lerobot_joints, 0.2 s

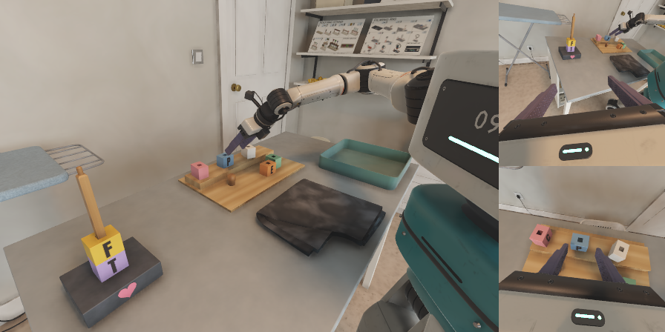R joints 68 95 -80 113 -134 59 73, 466 -579 919, 53 -41 -74, -61 -79 0, 69. L joints 7 61 22 102 -62 91 -30, 420 324 1051, 29 -82 -50, -80 -49 33, 128. Torso joints 346. Base. Camera 404 257 1254, 1 -90 -44, -100 -2 2
{"right_j1.pos": 67.9, "right_j2.pos": 94.7, "right_j3.pos": -80.3, "right_j4.pos": 113.4, "right_j5.pos": -133.8, "right_j6.pos": 59.1, "right_j7.pos": 72.6, "right_grip.pos": 54, "left_j1.pos": 6.8, "left_j2.pos": 60.9, "left_j3.pos": 22.5, "left_j4.pos": 101.7, "left_j5.pos": -62.0, "left_j6.pos": 91.1, "left_j7.pos": -30.5, "left_grip.pos": 100, "t1.pos": 345.7, "forward.pos": 0.0, "left.pos": 0.0, "turn_left.pos": 0.0}

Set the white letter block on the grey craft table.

{"right_j1.pos": 68.1, "right_j2.pos": 96.8, "right_j3.pos": -81.0, "right_j4.pos": 111.8, "right_j5.pos": -133.7, "right_j6.pos": 62.6, "right_j7.pos": 77.3, "right_grip.pos": 54, "left_j1.pos": 7.0, "left_j2.pos": 61.1, "left_j3.pos": 22.4, "left_j4.pos": 101.7, "left_j5.pos": -61.8, "left_j6.pos": 91.2, "left_j7.pos": -30.2, "left_grip.pos": 100, "t1.pos": 343.8, "forward.pos": -0.1, "left.pos": 0.0, "turn_left.pos": 0.0}
